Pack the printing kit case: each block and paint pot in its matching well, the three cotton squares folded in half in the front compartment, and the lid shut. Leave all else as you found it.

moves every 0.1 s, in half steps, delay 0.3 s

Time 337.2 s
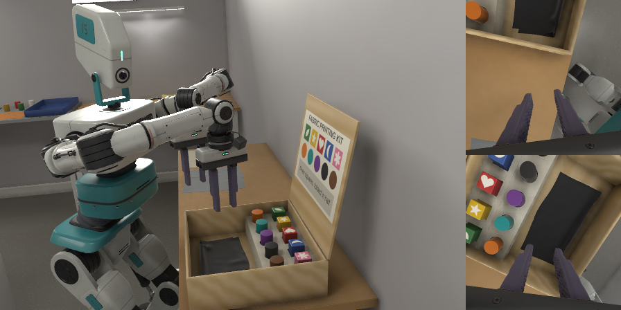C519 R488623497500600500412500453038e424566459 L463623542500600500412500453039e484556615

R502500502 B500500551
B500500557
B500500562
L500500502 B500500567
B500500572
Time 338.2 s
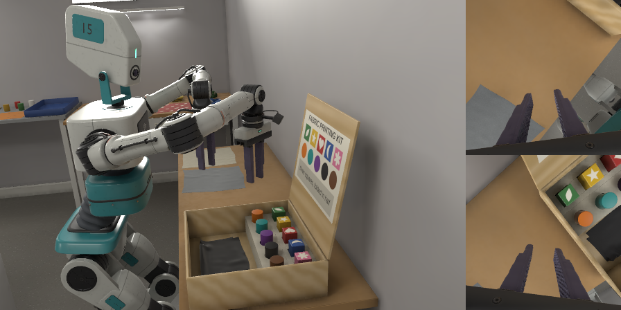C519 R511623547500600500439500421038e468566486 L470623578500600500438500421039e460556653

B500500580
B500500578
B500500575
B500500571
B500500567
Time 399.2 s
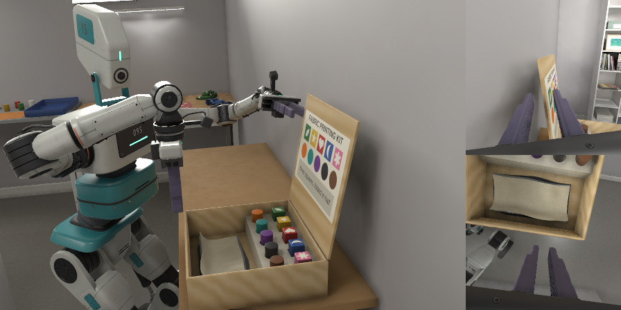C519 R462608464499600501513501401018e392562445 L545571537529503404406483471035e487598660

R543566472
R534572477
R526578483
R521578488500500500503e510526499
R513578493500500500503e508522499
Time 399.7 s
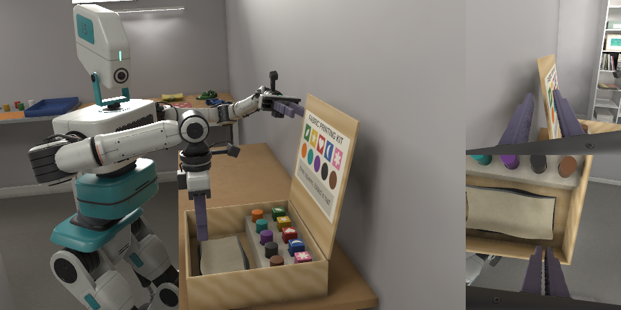C519 R476624455500600500512500401006e402568447 L545571537529503404406483471035e487598660

R506574497500500498503
R502564498500500498503
R500552498500500500503
R500540500
R500528500
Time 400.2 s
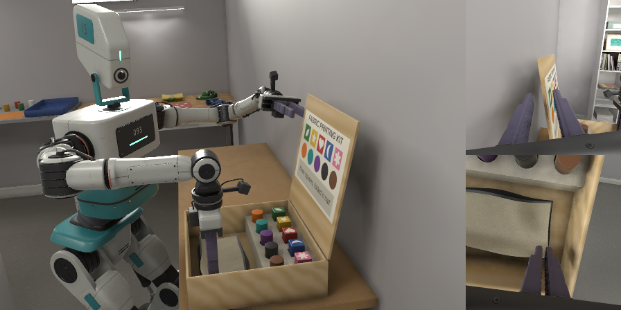C519 R480645453500600500512500401007e405575447 L545571537529503404406483471035e487598660

R492516499
R486508499
R484504498500500498503
R484504498500500500497
R484504498500500500495
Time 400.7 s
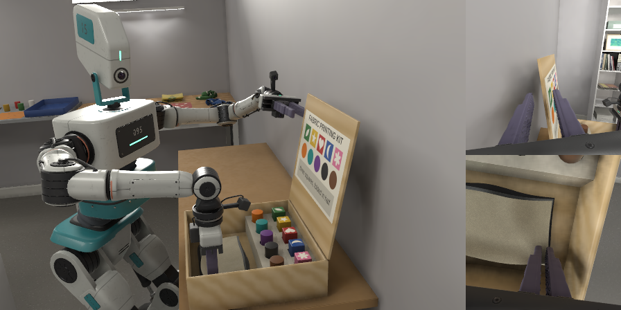C519 R479653452499600500512500401008e405579446 L545571537529503404406483471035e487598660

R486504499
R488502499
R490498497
R496488500
R500476500
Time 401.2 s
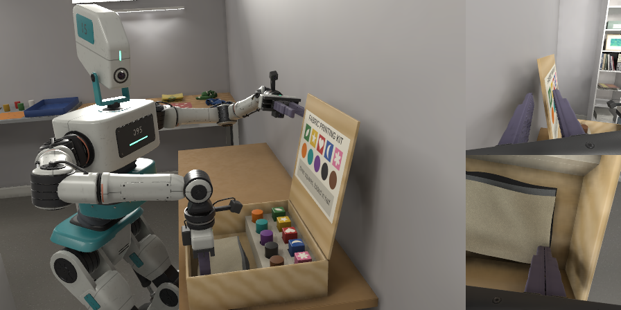C519 R474655452500600500512500401000e400580444 L545571537529503404406483471035e487598660

R502460500
R502448500
R504434500
R502432502
R502456502
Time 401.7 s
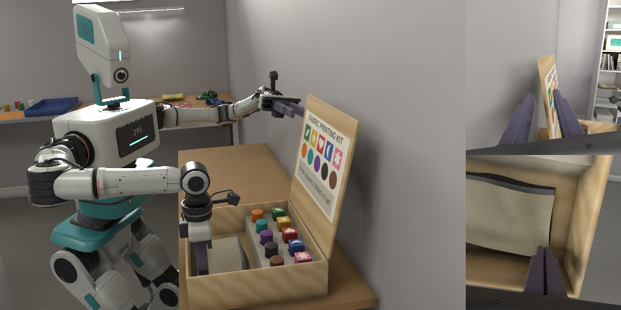C519 R474646452500600500512500401001e399577444 L545571537529503404406483471035e487598660

R500486500
R500500498
hold
R500498500
R500484500 L500500496
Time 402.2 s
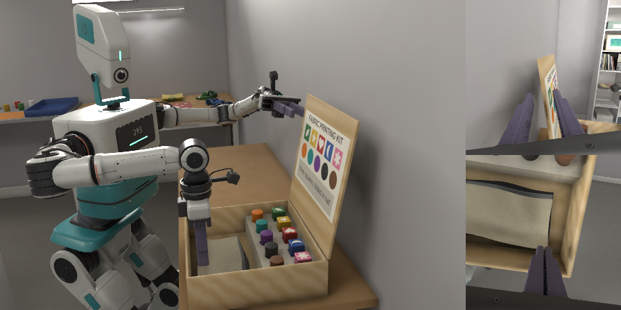C519 R474637452500600500512500401001e399574445 L545571537529503404406483471035e487598660

R500468500 L503500492
R500454500e503476506 L503500488
R500442500500500500508 L503500488500500500497
R496432504 L503500486
R491426509500500500520 L503500486
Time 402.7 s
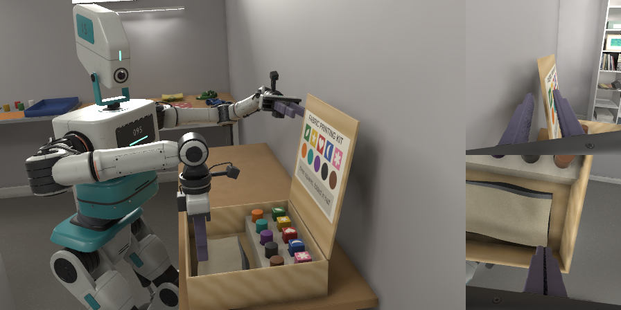C519 R474632452500600500513500401001e400572445 L545571536529503404406483471035e487598659

R478430518 L504500484
R463438530500500500515 L504500482
R450450539 L504500482
R443458545500500502508 L506500484
R441468546 L506502484500500500497
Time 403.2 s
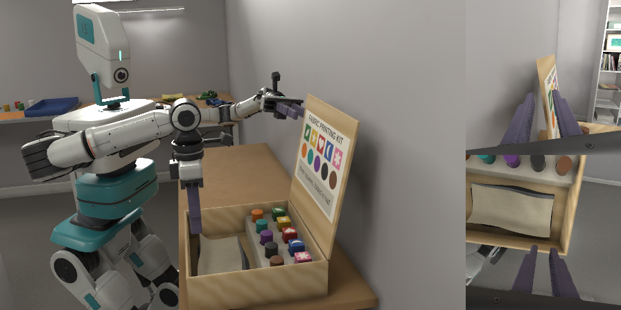C519 R471613455500600500513500401030e399565447 L546571532529503404406483471032e489598656

R443476546500500502505e464488494 L506502484
R447482543 L503500486
R454488538502500500503 L503500488
R463494530 L503500490
R472496523 L503500490
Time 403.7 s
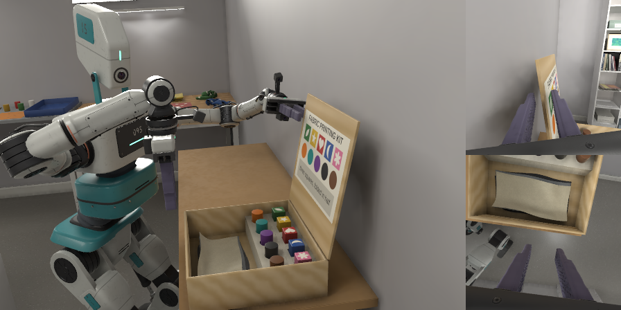C519 R454603468500600499513499401043e387561444 L547571527529503404406483471029e491597651

R484498515
hold
hold
R500500500
L498500500500500500488
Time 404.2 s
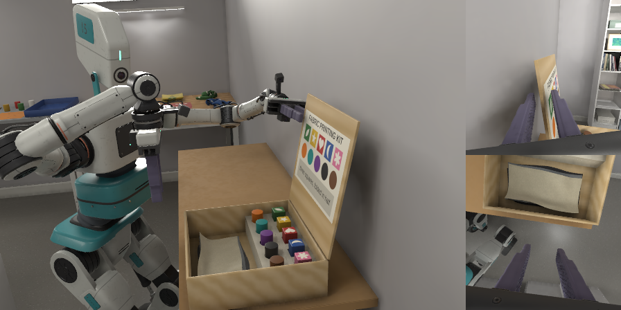C519 R447602473501600500513500401046e384561444 L548571525529503404406483471029e491597649

L494498499500500498500
L492498499500500496500
L490498499501500494500
L488498497501502494500
L486498497500502496500
L488498499500500496500
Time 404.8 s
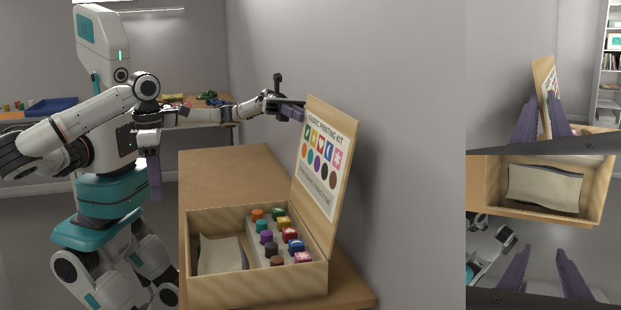C519 R447602474500600500513500401046e384561444 L546571525529502404405486471017e491597650

L490498499501500494500
L488498499501502494500
L488500499500502496500
L488500499500500496500
L488500497501500494500
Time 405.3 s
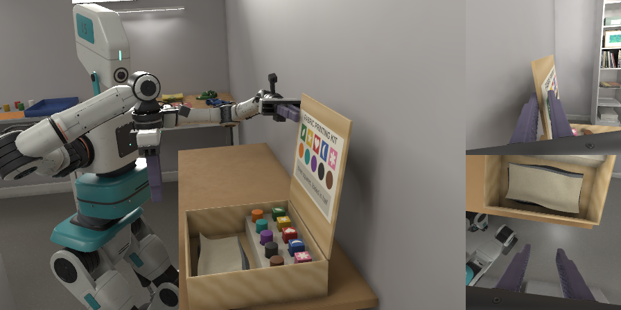C519 R447602474500600500513500401046e384561444 L543570525528501404405491472017e491597651

L488498497501502494500
L488500499500502496500
L488500499500502496500
L488500499501500494500
L490500499501500494500
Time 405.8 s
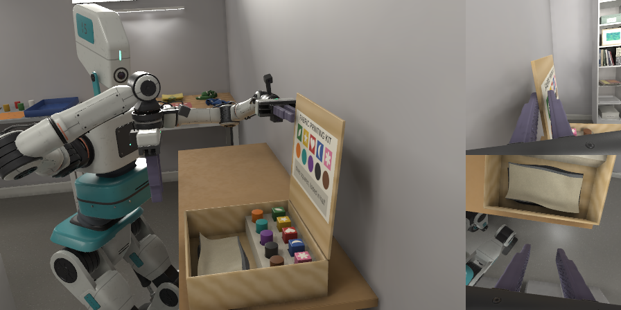C519 R447602473500600500513500401046e384561444 L540570524528501404404495472017e490597652

L488500499500502496500
L488500499500502496500
L490498499501500494500
L490498497503500494500
L488498497500502496500
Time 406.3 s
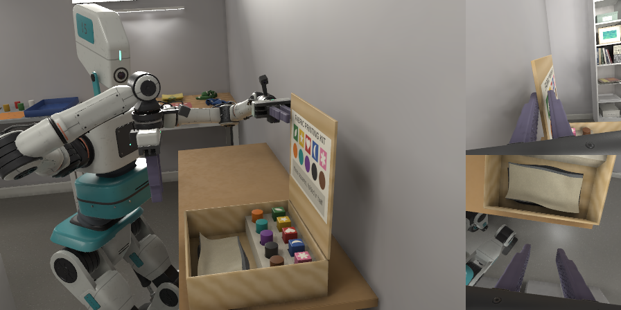C519 R447602473500600500513500401046e384561444 L537570524527500404404499473017e490597653

L488500499500502496500
L488502499501500494500
L488500499501500494500
L488502499500502496500
L490502499500502496500
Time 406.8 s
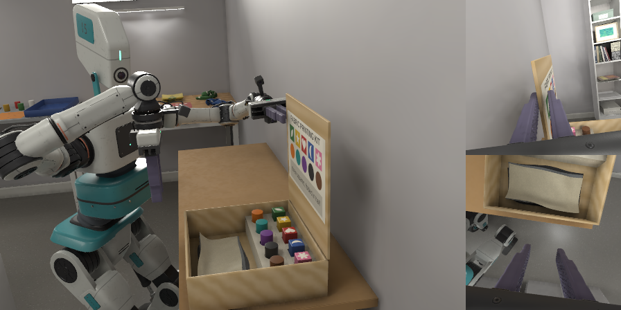C519 R447602473500600500513500401046e384561444 L534570524526499403404505474017e490596654

L488500497501500494500
L488500497503500494500
L488500499500502496500
L490502499500502496500
L490502499500500496500
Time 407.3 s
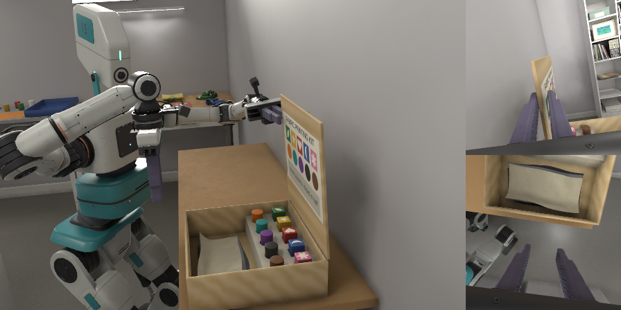C519 R447602474500600500513500401046e384561444 L531570523525498403404510475017e489596655

L488500499501500494500
L488500499501502494500
L488502499500502496500
L488504499500500496500
L488504499503500494500
